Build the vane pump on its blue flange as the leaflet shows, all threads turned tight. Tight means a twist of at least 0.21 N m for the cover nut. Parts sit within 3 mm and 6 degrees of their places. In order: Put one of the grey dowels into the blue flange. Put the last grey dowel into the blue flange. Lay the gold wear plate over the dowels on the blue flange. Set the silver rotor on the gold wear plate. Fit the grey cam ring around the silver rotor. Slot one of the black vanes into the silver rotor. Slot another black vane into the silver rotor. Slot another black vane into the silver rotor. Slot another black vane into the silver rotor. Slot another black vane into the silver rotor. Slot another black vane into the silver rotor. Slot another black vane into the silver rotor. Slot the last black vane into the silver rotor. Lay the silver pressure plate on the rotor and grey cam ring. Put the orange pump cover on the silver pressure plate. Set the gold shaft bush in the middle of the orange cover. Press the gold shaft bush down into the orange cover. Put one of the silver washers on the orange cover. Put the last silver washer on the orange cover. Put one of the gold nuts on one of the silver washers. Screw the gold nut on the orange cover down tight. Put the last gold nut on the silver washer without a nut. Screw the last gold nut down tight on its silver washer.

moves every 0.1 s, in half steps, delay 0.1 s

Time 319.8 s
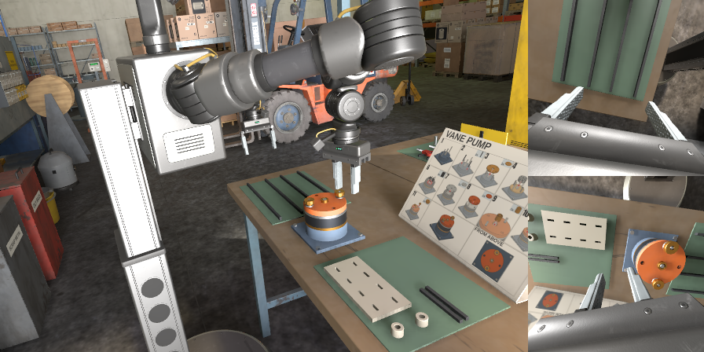C522 R542600460500600500433500575040e550508405 L483612597510597477407500463110e430522647

done
